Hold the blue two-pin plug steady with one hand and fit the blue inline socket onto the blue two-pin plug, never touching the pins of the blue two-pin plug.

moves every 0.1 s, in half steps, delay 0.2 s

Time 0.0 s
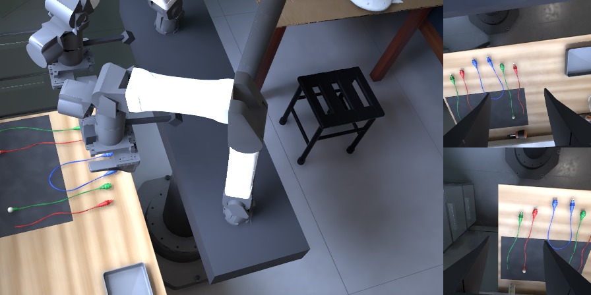C557 R472774460500600499533499405075 L498763403500600501533501405075

hold
R503512491
R508528473502498499464
R514550454502494499500
R519570433502492496500
R523578421502492496500
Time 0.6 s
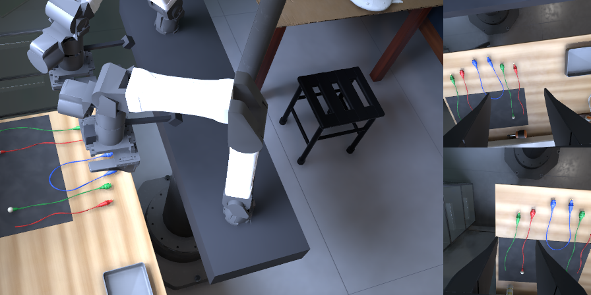C557 R473777457501600500533499406042 L498763403500600501533501405075

R524580415501494497500
R525584427502494499500
R522592441502494499500
R517588461
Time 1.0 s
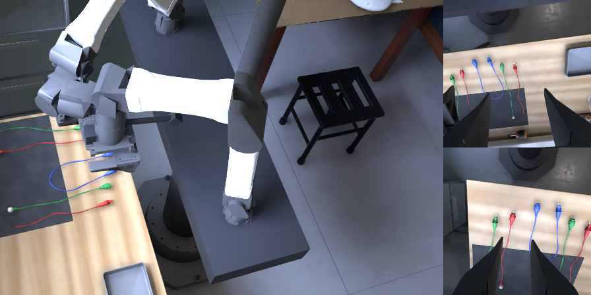C557 R477793442502600501538500408039 L498763403500600501533501405075

R509574482
R503548493
R502524499
hold
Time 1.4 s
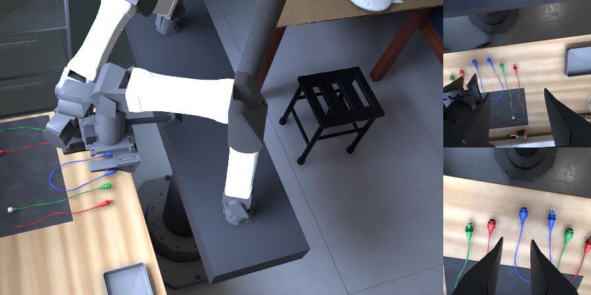C557 R479808435502600501540500408039 L498763403500600501533501405075

hold
R508520502501498497500
R513532498502498496500
R516540499503498498500
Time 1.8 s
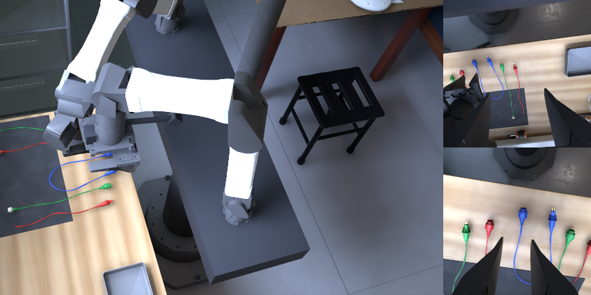C557 R479809435502600501540500409039 L498763403500600501533501405075

R514542500502496499500
R510538498
R504534499
R503522501
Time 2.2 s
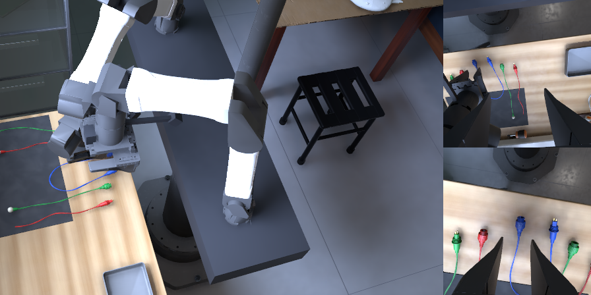C557 R482816435504600502542500409039 L498763403500600501533501405075

hold
hold
R504514502
R507520503502500499479
R507522503
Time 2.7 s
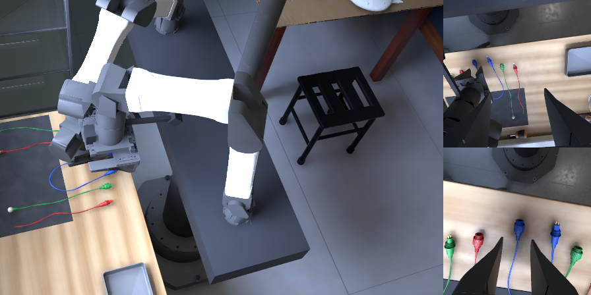C557 R482819434503600501542500409039 L498763403500600501533501405075

R506520501
R503514501
hold
hold
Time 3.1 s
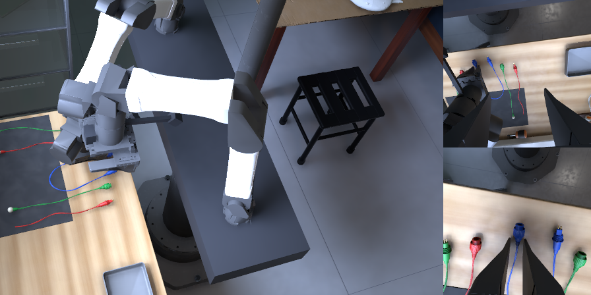C557 R482821434503600502542500409018 L498763403500600501533501405075

R503510501502500499482
R503510501
hold
hold
hold
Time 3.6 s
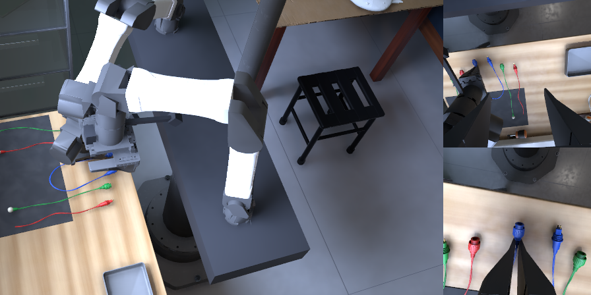C557 R482821434504600502543500409004 L498763403500600501533501405075

hold
R502490503501502497500 L497512507502498499500
R502472503501506497500 L492526513501496497464
R502470503498516494500 L486542519501492494500
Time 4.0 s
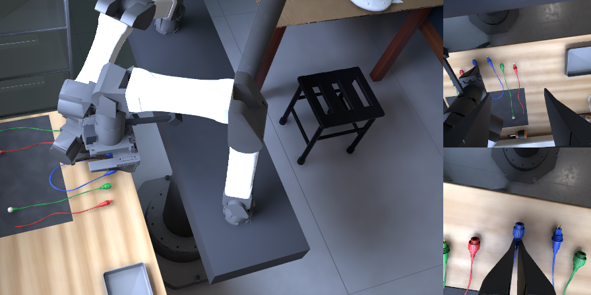C557 R482821434504600502542500409004 L498763403500600501533501405075

R501478504496528491500 L484552526503490493500
R497484507495536486500 L483558529503490493500
R497488507495536486500 L482560530503490493500
R496490505495536486500 L482560530503490493500
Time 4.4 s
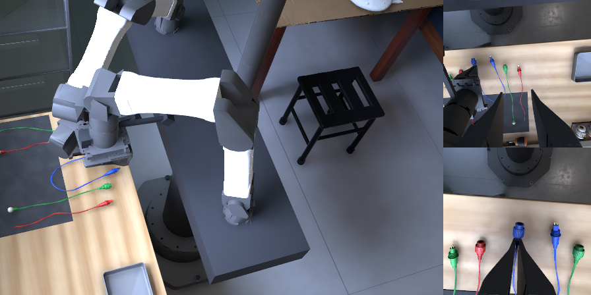C557 R483818436509600501530498405004 L495771407503600502538501407039

R497490507495534486500 L482560530503490493500
R497490507495536486500 L484560530503490493500
R497488507497536485500 L484560530503490493500
R496488505497536485500 L484560530503490493500
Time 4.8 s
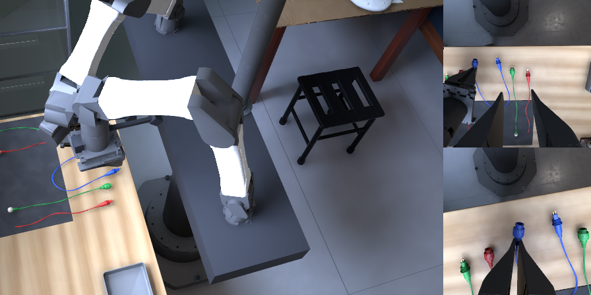C557 R482817437518598495506494400004 L491782413506600504544501410039

R495488506497534485500 L484560530503490493500
R495486506497534485500 L488560528503490493500
R495486506497536485500 L487560526504492495500
R495486506497536485500 L487562524
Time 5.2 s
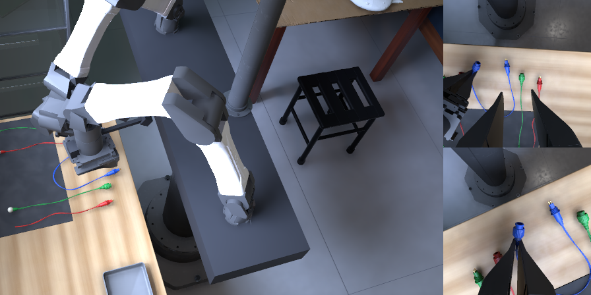C557 R481815439527596489481494402004 L488794418510599506550500413039

R495486506497534485500 L492562520502498499500
R495486503498528487500 L496554515
R494488502499520491500 L500540510
L502522506
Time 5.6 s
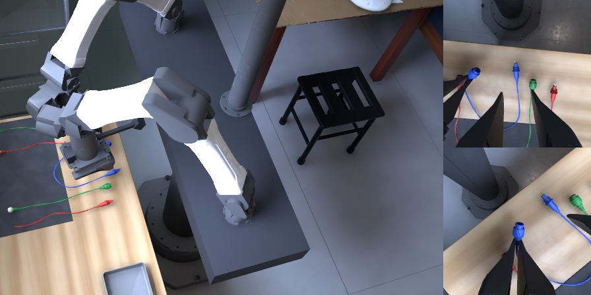C557 R481814441533593481458496409004 L486805422511599507552500415039

hold
R499496498497502499500
hold
hold
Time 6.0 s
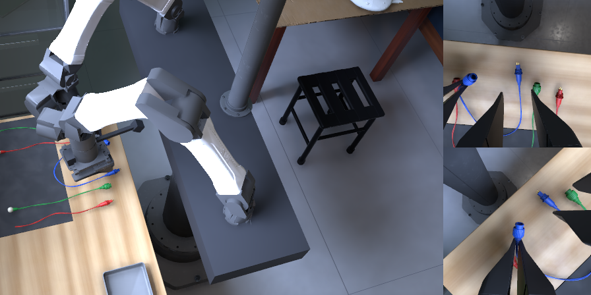C557 R480813441534592480453498412004 L486808423511599507552500415039

L507518503502502499500
L512530504504504499500
L515540504504506499500
L513544505506506501500
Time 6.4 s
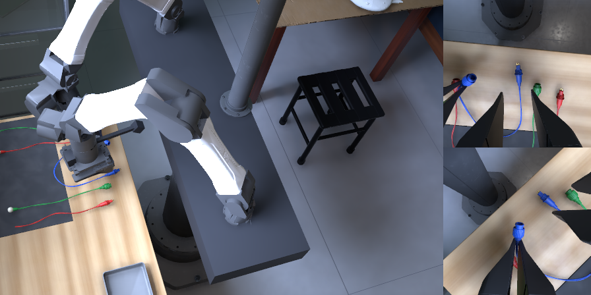C557 R480813441534592479453498412004 L486810423511599508552501415039

L508542502
L507534503
L505522504
hold
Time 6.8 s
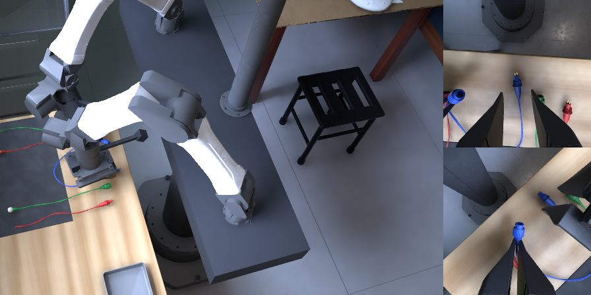C557 R480813441534592479453498412004 L488817423511599510550503413039

hold
hold
L504508499
L503514498499502498481
L506516501
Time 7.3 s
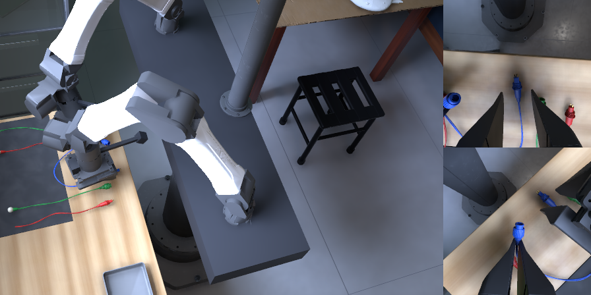C557 R480813441534592479453498412004 L488819423511599510550503413039

L502516499
L500512500
hold
hold
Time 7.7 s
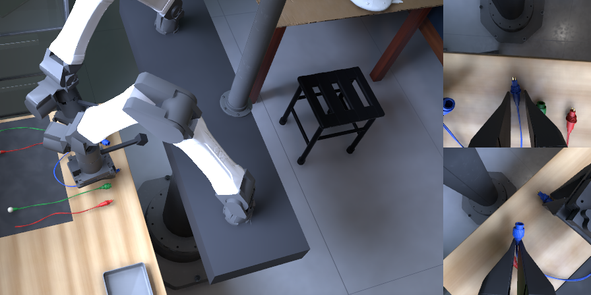C557 R480813441534592479453498412004 L488821423511599509549503413020

hold
hold
L500506500500502500480
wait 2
L498506501
